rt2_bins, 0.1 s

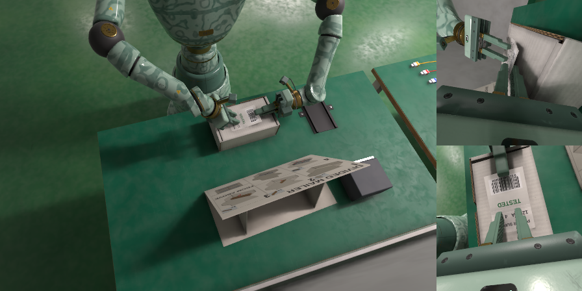R 524 4 894, -1 65 -76, 100 5 3, 22. L 524 93 894, 3 -99 -17, -1 17 -99, 6. Base. Camera 989 -214 1737, -40 14 -90, 28 96 3

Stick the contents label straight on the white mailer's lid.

0 128 128 128 128 128 128 205 128 129 128 127 128 128 236 128 128 128
